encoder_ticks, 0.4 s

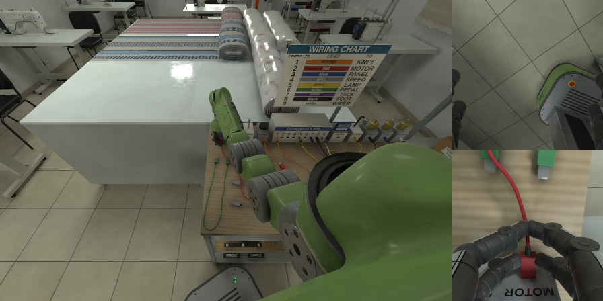R joints 13 47 13 40 136 127 62, 651 -327 49, -4 3 -100, 50 87 1, 0, tips 19 -4 146, 18 5 146, -18 14 146, -18 -13 146. L joints 54 -19 57 75 61 -150 119, 300 499 26, 0 0 -100, 38 -93 0, 126, tips 18 74 147, 18 -74 147, -18 -74 147, -18 74 147. Torso joints 722. Base. Head -30 50. Camera 102 -39 715, 56 -32 -76, -50 -87 0
2200,2578,2196,2498,3599,3488,2752,0,19,-4,146,18,5,146,-18,14,146,-18,-13,146,2665,1830,2700,2905,2746,346,3407,126,18,74,147,18,-74,147,-18,-74,147,-18,74,147,722,0,0,2048,1706,2614

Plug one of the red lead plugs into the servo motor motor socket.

2200,2574,2200,2501,3596,3493,2749,7,19,-20,146,18,19,146,-18,19,146,-18,-19,146,2666,1830,2700,2905,2747,346,3407,126,18,74,147,18,-74,147,-18,-74,147,-18,74,147,723,0,0,2048,1707,2614
